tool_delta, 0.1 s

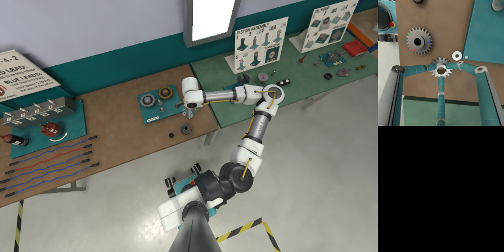R 4 881 424, 0 100 0, 6 0 100, 25, tips 0 -18 198, 17 10 199, -16 11 199. Base. Camera 959, 0 93 36, 100 0 0

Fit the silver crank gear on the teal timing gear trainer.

R575516489500501443485t500519493i473486489m525484489 B500500500
